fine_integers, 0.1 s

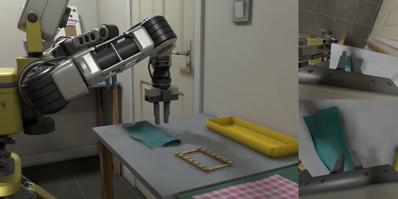R 449 31 49, 0 0 -100, 100 3 0, 24. L 325 242 151, 0 0 -100, 100 3 0, 14. Base. Camera -8 -978 347, 37 91 -20, 93 -38 -1
44915,3145,4877,-21886,-22522,-24,2389,32494,24231,15088,21866,22549,1,1381,0,0,0

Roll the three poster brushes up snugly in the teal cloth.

43918,3123,4828,-21883,-22525,-24,2389,32486,24237,15087,21866,22550,3,1381,-11,1,0
